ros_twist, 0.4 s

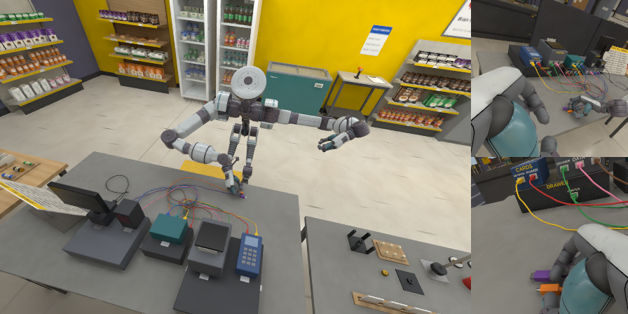R 672 96 11, 9 71 -69, 99 -13 0, 9, tips 24 38 133, 26 79 135, 9 54 93. L 443 520 346, -21 -74 -64, -97 26 1, 10, tips 24 -37 133, 26 -80 135, 9 -54 93. Base. Camera 1440 126 1013, -74 -9 -67, -20 98 9

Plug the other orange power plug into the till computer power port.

right_twist: {linear: {x: -0.015, y: 0.001, z: -0.021}, angular: {x: 0.00, y: 0.00, z: 0.00}}
right_gripper: {position: 0.009}
right_thumb: {thumb_x: 0.000, thumb_y: 0.000, thumb_z: 0.000}
right_index: {index_x: 0.000, index_y: 0.000, index_z: 0.000}
right_middle: {middle_x: 0.000, middle_y: 0.000, middle_z: 0.000}
left_twist: {linear: {x: 0.000, y: 0.000, z: 0.000}, angular: {x: 0.00, y: 0.00, z: 0.00}}
left_gripper: {position: 0.010}
left_thumb: {thumb_x: 0.000, thumb_y: 0.000, thumb_z: 0.000}
left_index: {index_x: 0.000, index_y: 0.000, index_z: 0.000}
left_middle: {middle_x: 0.000, middle_y: 0.000, middle_z: 0.000}
cmd_vel: {linear: {x: 0.000, y: 0.000}, angular: {z: 0.000}}
